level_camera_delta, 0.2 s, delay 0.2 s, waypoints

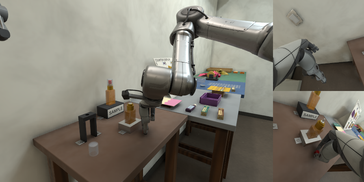R 33 274 522, 0 100 0, -5 0 100, 4, tips 16 35 134, 17 63 135, 7 47 78, -11 44 70. L -209 -27 196, 0 100 0, 98 0 -20, 104, tips 9 10 133, 25 -112 135, 6 -113 135, -11 -113 131. Camera 292, 0 24 97, 100 -1 0

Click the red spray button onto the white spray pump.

R498451502500486500496t501512496i502488496m500500495r500500496 L500500500
